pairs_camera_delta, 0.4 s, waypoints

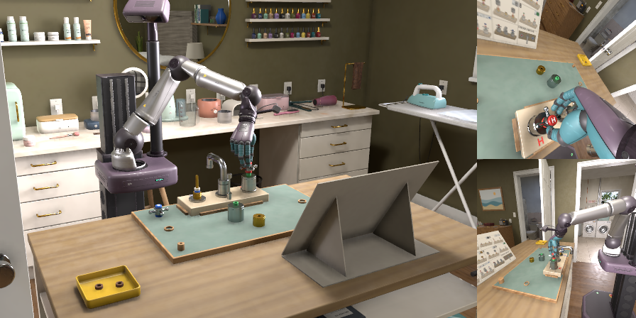R 34 9 1803, 5 94 33, -31 33 -89, 31, tips 15 23 124, 24 69 125, 6 69 125, -10 40 66, -21 39 59. Base. Camera 674, 1 -96 -28

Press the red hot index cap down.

position x=+2 y=-17 z=+0 rotation rx=-3.1 ry=-0.9 rz=+2.9 grip=-13 thumb thumb_x=+0 thumb_y=+6 thumb_z=+0 index index_x=+0 index_y=-8 index_z=+0 middle middle_x=+0 middle_y=-8 middle_z=+0 ring ring_x=+0 ring_y=+1 ring_z=-1 little little_x=+0 little_y=+0 little_z=+0
